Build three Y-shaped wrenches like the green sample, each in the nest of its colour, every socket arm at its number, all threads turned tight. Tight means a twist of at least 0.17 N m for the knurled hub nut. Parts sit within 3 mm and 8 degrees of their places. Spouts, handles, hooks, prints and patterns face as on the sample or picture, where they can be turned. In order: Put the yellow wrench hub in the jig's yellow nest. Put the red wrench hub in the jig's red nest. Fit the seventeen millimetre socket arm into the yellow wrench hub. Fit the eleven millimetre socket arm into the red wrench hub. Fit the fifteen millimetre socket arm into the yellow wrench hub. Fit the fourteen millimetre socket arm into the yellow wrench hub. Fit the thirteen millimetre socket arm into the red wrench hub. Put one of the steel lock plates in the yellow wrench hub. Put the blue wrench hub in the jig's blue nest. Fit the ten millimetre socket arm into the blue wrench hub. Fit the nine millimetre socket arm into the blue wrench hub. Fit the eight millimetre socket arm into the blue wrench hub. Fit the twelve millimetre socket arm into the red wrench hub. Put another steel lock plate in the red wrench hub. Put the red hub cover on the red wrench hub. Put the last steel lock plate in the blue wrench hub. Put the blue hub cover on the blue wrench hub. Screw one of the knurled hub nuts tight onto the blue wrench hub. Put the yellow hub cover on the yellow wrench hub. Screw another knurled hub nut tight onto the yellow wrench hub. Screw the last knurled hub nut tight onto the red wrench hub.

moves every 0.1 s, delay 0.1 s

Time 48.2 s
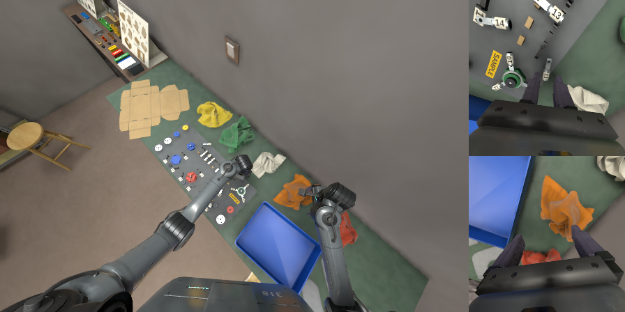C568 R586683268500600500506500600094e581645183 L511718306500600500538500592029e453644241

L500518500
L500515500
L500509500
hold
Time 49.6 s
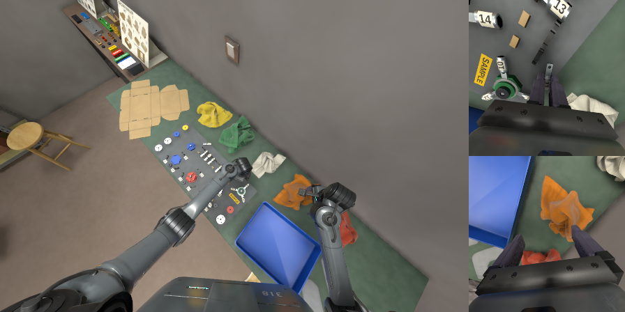C568 R586683268500600500506500600094e581645183 L511726306500600500538500592014e453642244

L497484500500499500500
L486474502499493500500
L472467504499486500500
L456470505500478500500
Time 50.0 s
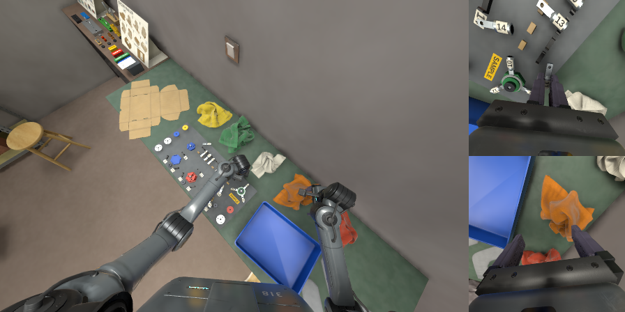C568 R586683268500600500506500600094e581645183 L505715307501600500528500596014e451645238

L444477506500472501500
L437488507500469501500
L436496508500468500500
L437500508500468500500
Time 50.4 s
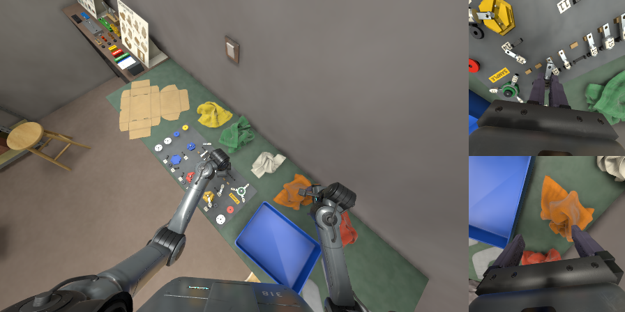C568 R586683268500600500506500600094e581645183 L478709310501600500482500598014e444649227

L438501508500468501500
L440500508500470501500
L445501506500473500500
L460504505500480500500
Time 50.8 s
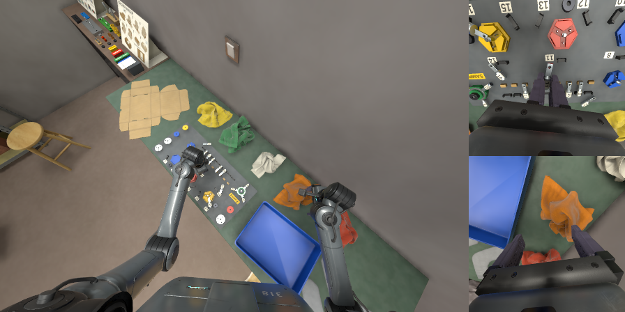C568 R586683268500600500506500600094e581645183 L454709312501600500444500583014e441649224

L476509503500487501500
L490517502500494501500
L497524500
L501521500
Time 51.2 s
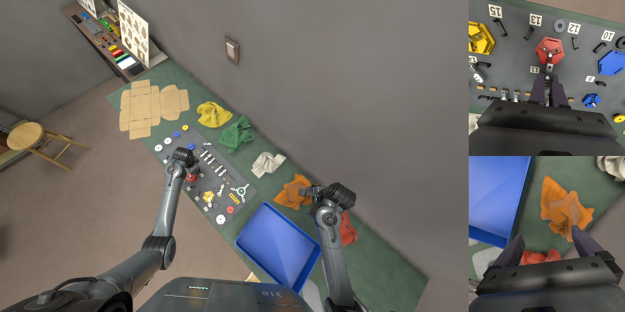C568 R586683268500600500506500600094e581645183 L445715314500600500431500572014e438649224

L501513500
L500506500
L500502500
hold
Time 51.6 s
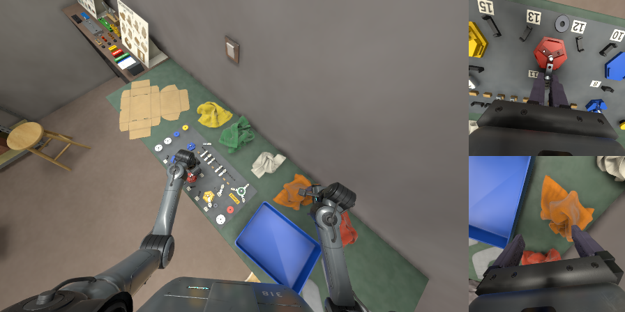C568 R586683268500600500506500600094e581645183 L445720313500600500431500572014e437649225

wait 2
L500502500
L500505500
L500506500
L500507500
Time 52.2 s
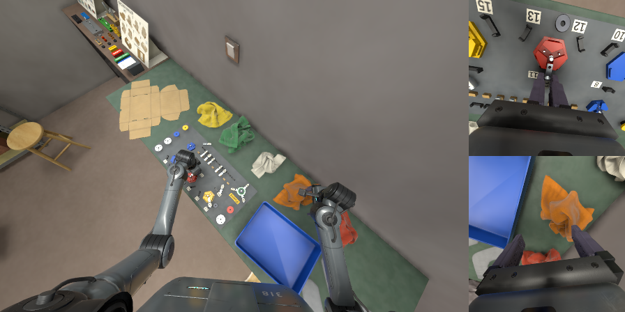C568 R586683268500600500506500600094e581645183 L445721314500600500431500572014e436649225

L500505500
L500503500
hold
hold
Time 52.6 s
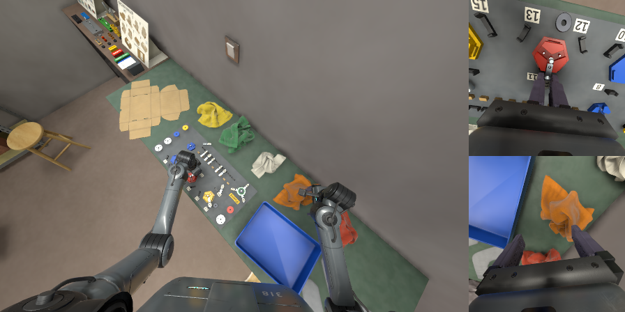C568 R586683268500600500506500600094e581645183 L445723314500600500431500572014e436649226

L500500500
hold
L500500500500500500510
L500500500500500500508
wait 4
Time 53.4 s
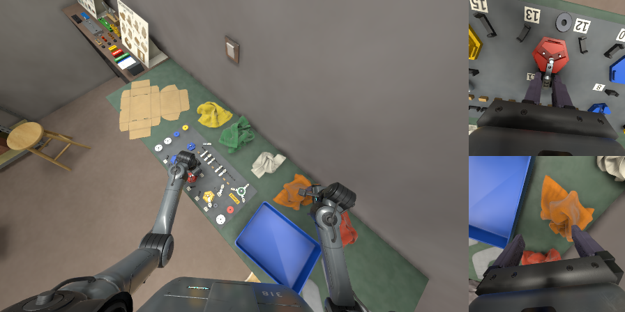C568 R586683268500600500506500600094e581645183 L445724314500600500431500572024e436649226

hold
hold
L501495500
L502488502
L506481510
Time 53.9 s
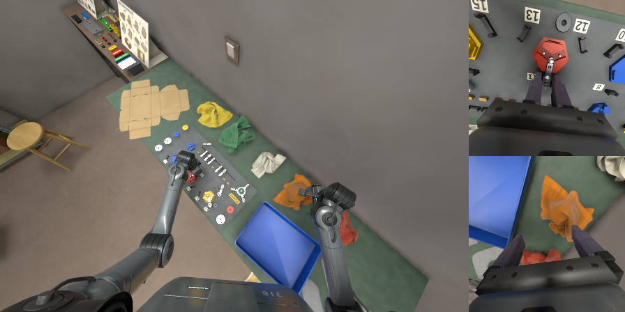C568 R586683268500600500506500600094e581645183 L445723314500600500431500572022e436649226

L511477519
L519482530500499500500
L524491536
L525496538
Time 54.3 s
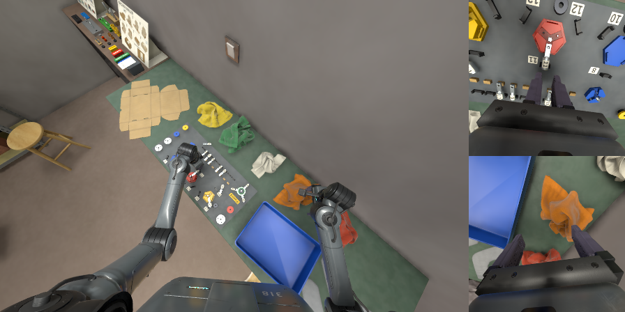C568 R585683268500600500506500600094e581645183 L450715321500600500430500572022e439648233

L523499535
L516502526
L510505516
L504507506
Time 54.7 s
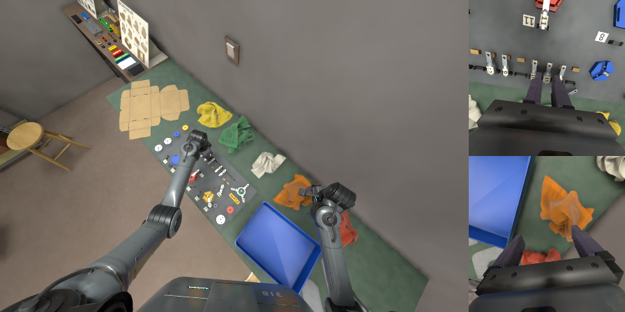C568 R586683268500600500506500600094e581645183 L460714336500600500430500572022e442641249

L501508501
L500505500
hold
hold
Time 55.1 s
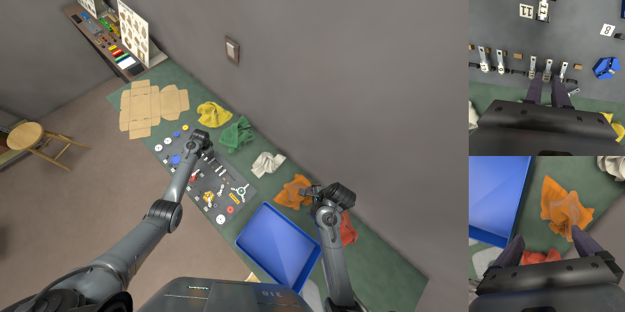C568 R586683268500600500506500600094e581645183 L461717338500600500430500572022e443640252

hold
L500501499500500500506
hold
L500500500
hold
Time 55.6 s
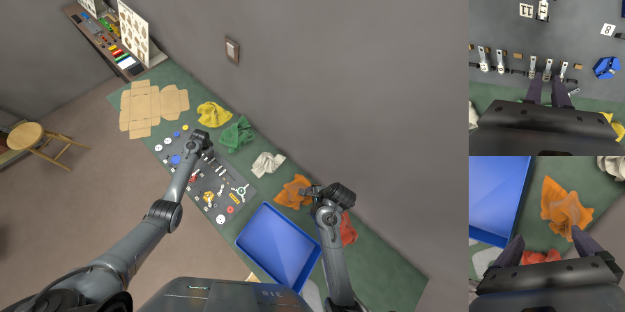C568 R586683268500600500506500600094e581645183 L461717338500600500430500572028e443640252

L500501500
L500505500
L500510501
L500514501
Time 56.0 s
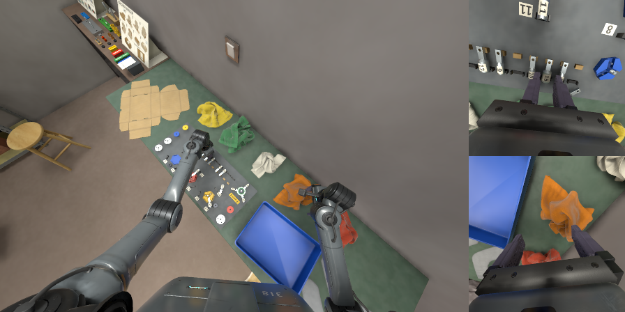C568 R586683268500600500506500600094e581645183 L461719338500600500430500572028e443640253

L500515500
L500512500
L500508500
hold
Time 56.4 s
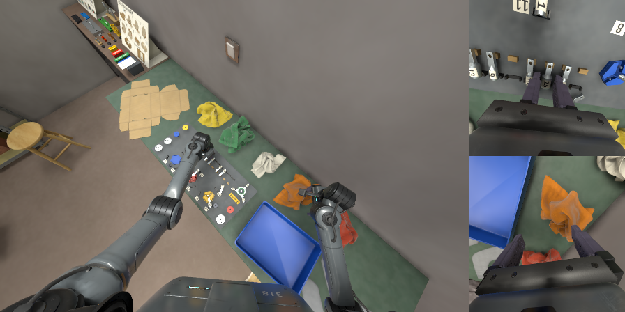C568 R586683268500600500506500600094e581645183 L461724338500600500430500572028e443638255

hold
L500500500500499500472
hold
L500500500500500500500
hold
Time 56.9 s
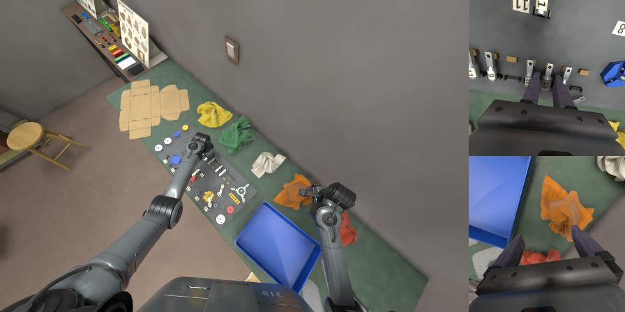C568 R586683268500600500506500600094e581645183 L461725338500600500430500571028e443638256

hold
hold
hold
hold
L500494500
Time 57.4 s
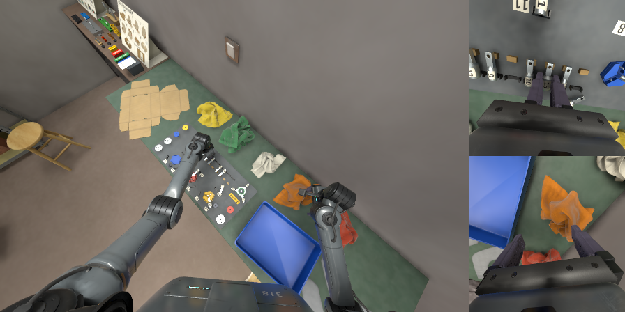C568 R586683268500600500506500600094e581645183 L461725338500600500430500571019e443638255

L499486498500498500500
L498477491500490500500
L498470481500480500500
L497472468500467500500
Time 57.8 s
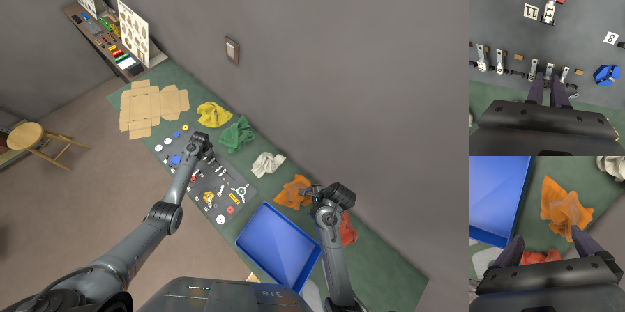C568 R586683268500600500506500600094e581645183 L460715334500600500419500559019e443643247

L495478458499457500500
L494488453499452500500
L494496452499449500500
L495500452499448500500
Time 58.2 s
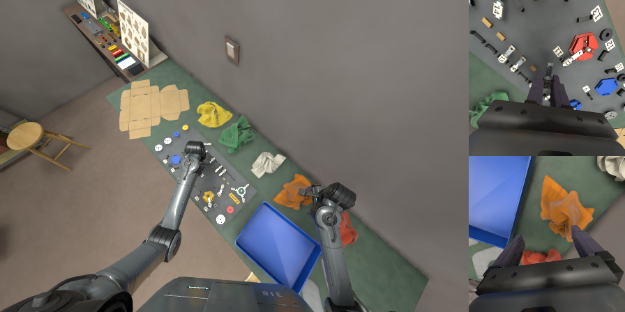C568 R586683268500600500506500600094e581645183 L458709317500600500400500502019e442648231

L494500452500449500500
L494500452500450500500
L494501453499450500500
L495501457499454500500e481498474
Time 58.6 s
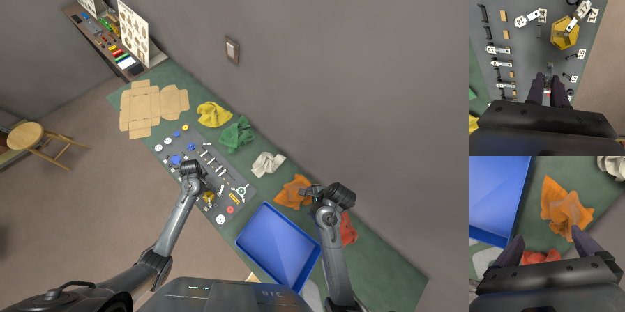C568 R586683268500600500506500600094e581645183 L456709296500600500428501430019e436650212

L496501463499461500500
L497506476499474501500
L498513488500487501500
L499519497500495500500
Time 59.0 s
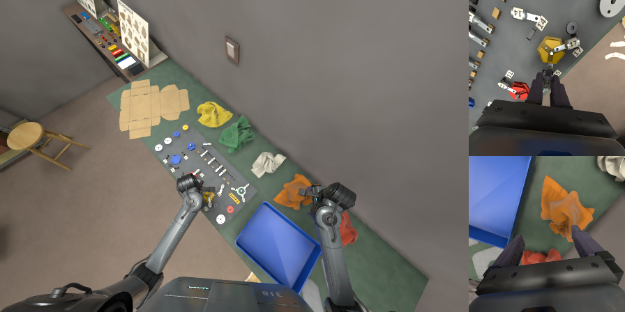C569 R585683268500600500506500600094e581645183 L454711282500600500471500404019e430649202

L500523499
L500519500
L500511500
L500505500
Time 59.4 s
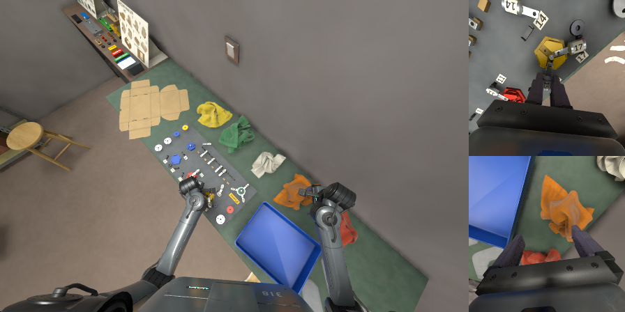C568 R586683268500600500506500600094e581645183 L454719281500600499474500404019e440649199

hold
L500500500
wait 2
L500502500
L500505500
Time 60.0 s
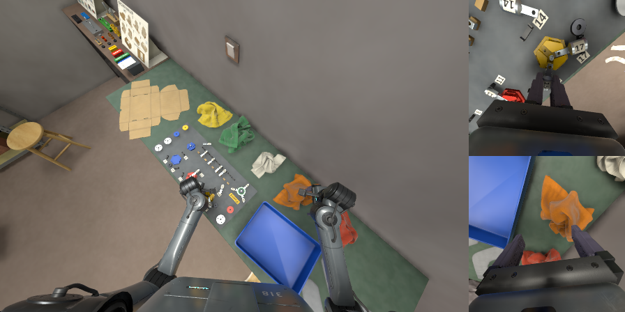C568 R586683268500600500506500600094e581645183 L454720281500600500474500404019e442649199

L501507500
L500507500
L500505500
L500503500
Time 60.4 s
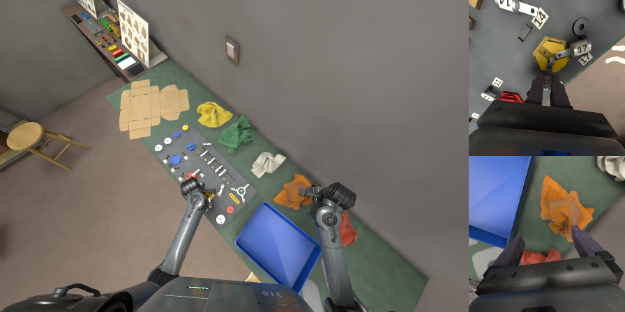C568 R586683268500600500506500600094e581645183 L454723281500600500474500404019e446649198

hold
hold
L500500500500500500510
L500500500500500500508
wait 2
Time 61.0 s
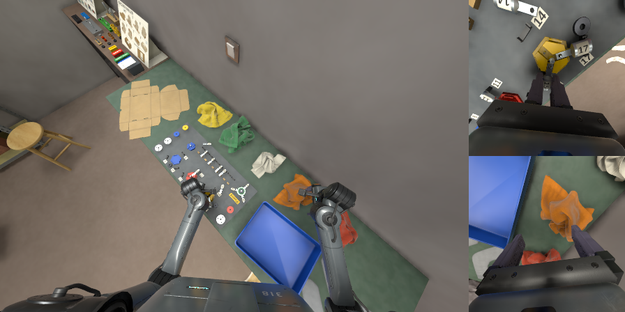C568 R586683268500600500506500600094e581645183 L454724281500600500473500404019e446649198

hold
hold
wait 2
L501494500500501500500
L502486501500504500504
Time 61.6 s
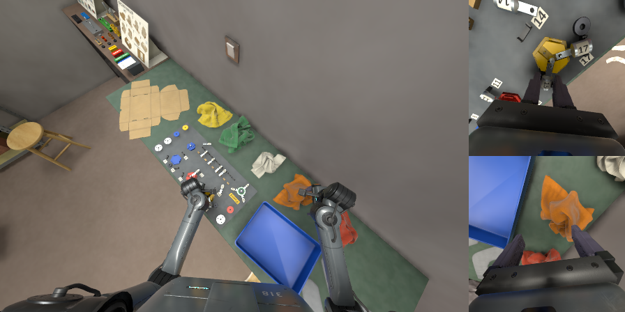C568 R586683268500600500506500600094e581645183 L454723281500600500473500404027e446649198

L508478504500514500500
L517475506500527500500
L525483508500539500500
L530493509500549500500
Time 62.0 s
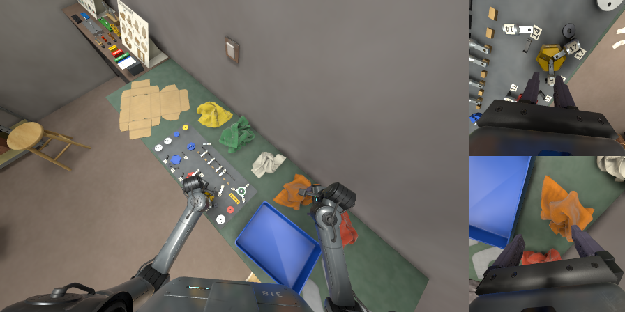C568 R585683268500600500506500600094e581645183 L460714283500600500446500416031e435650201

L534498510500553499500
L534500510500553499500
L532500510500552500500
L530500510500548500500
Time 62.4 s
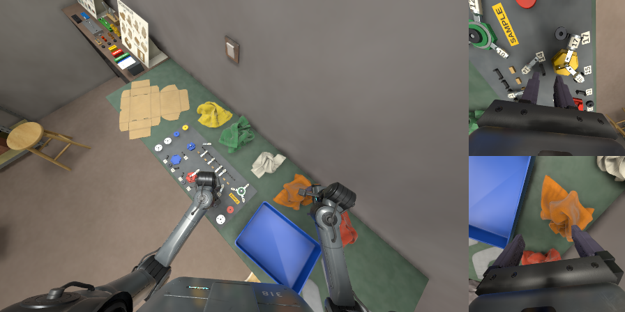C568 R586683268500600500506500600094e581645183 L474713287500600500402500482031e435650207

L523502508500537499500
L516504504500525499500
L507507501500512500500
L502508501
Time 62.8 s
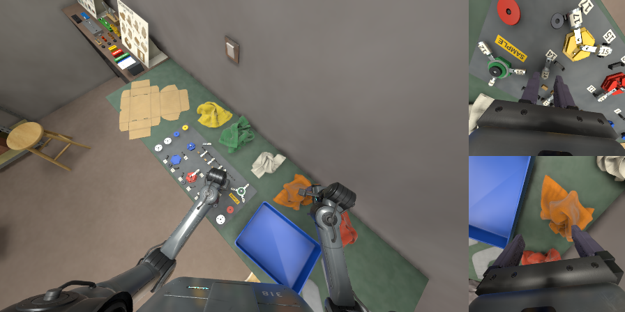C568 R586683268500600500506500600094e581645183 L483715290500600500405500532031e438650212

L501506501
hold
hold
L499500500500500500500
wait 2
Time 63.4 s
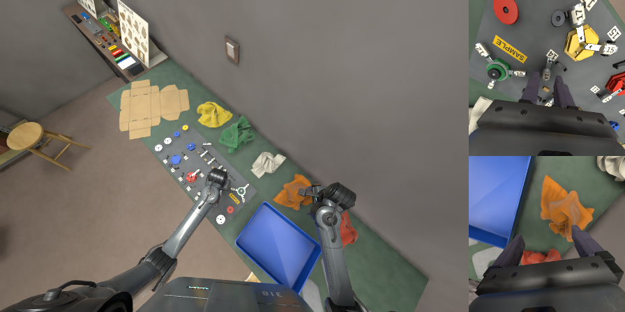C568 R586683268500600500506500600094e581645183 L483717291500600500405500532031e439650213

L500506499500501500500
L500512499
L500516500
L500517501
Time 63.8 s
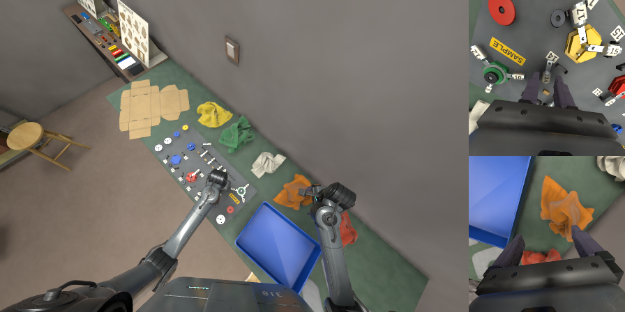C568 R586683268500600500506500600094e581645183 L483720290500600500406500533031e440650213

L499513500
L500508500
L500504500
hold
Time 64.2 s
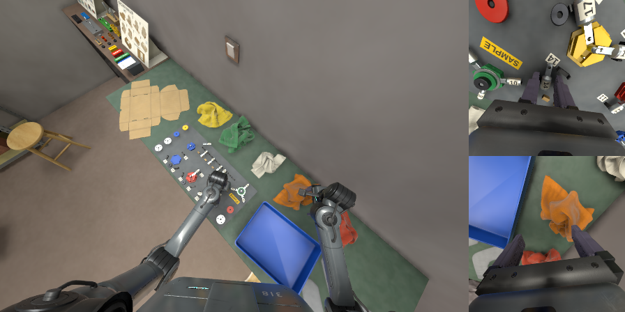C568 R586683268500600500506500600094e581645183 L483726290500600500406500533031e441650213

hold
L500500500500500500469
hold
hold
hold
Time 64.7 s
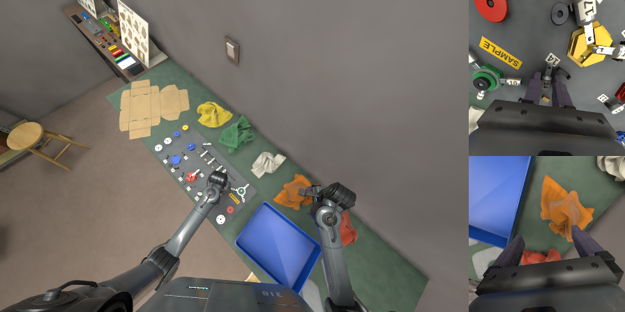C568 R586683268500600500506500600094e581645183 L483726291500600500406500533019e441650213

hold
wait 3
L499493499500501500500
L497485498500504500500
L488477495500514500500
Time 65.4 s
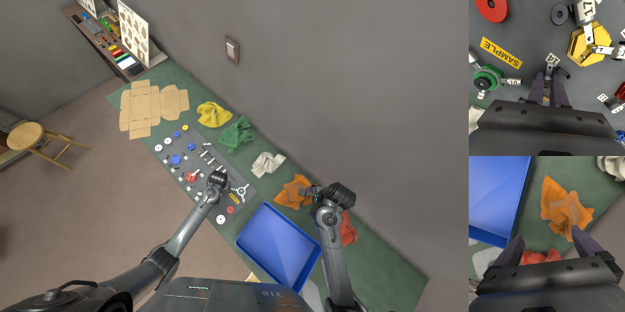C568 R586683268500600500506500600094e581645183 L483724290500600500406500534018e441650213

L479472492500524500500
L476479490500527500500
L479491491499525500500
L488505495499516500500
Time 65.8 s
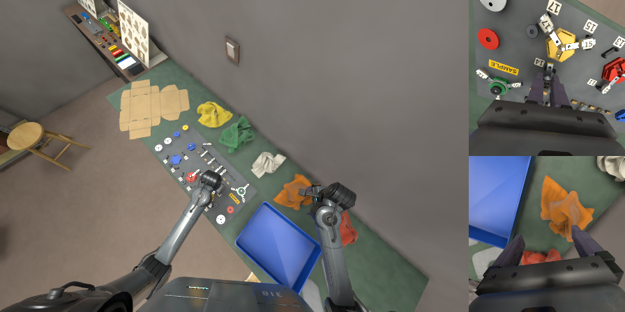C568 R585683268500600500506500600094e581645183 L476714287500600501421500561018e435650206

L496515498500506500500
L499515499
L500511500
L500506501
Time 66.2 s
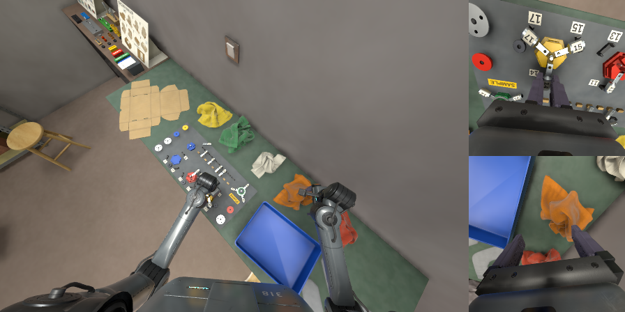C568 R586683268500600500506500600094e581645183 L472719285500600500430500572018e435650204

hold
L500500500
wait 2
L500502500
L500505500
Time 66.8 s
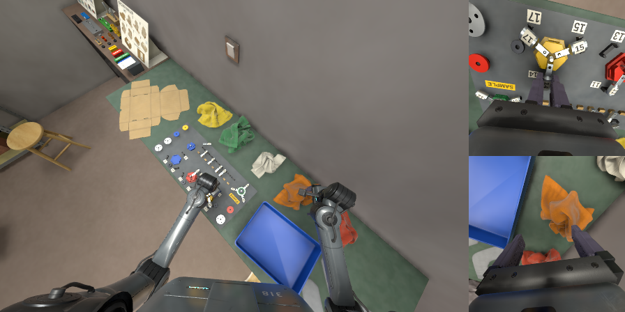C568 R586683268500600500506500600094e581645183 L472720286500600500430500572018e435650205

L501506500
L501507500
L500506501
L499503501
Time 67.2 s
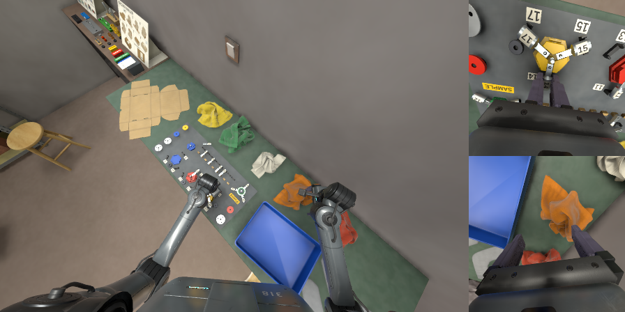C568 R586683268500600500506500600094e581645183 L472723286500600500430500572018e435650205

L500501500
hold
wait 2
L500500500500500500510
L500500500500500500508
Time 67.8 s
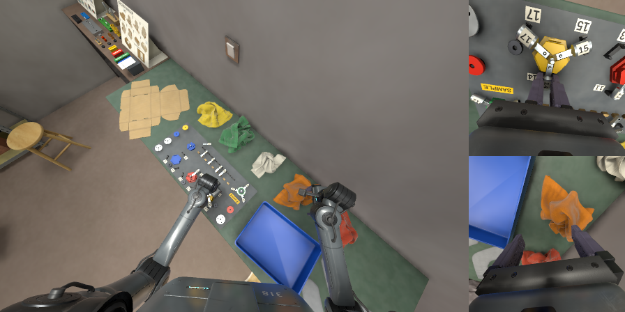C568 R586683268500600500506500600094e581645183 L472724286500600500430500572018e435650205

hold
hold
hold
hold
hold
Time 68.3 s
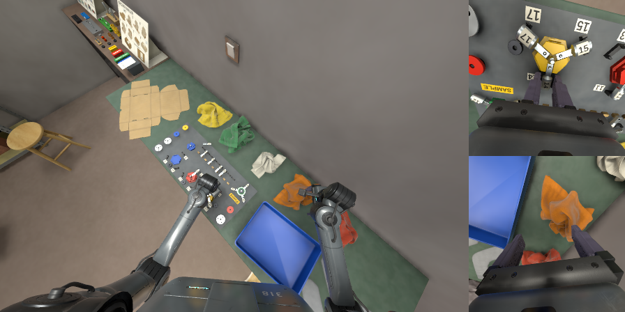C568 R586683268500600500506500600094e581645183 L472724286500600500430500572026e435650205

hold
L500495501
L501488503
L505480511
L509476521
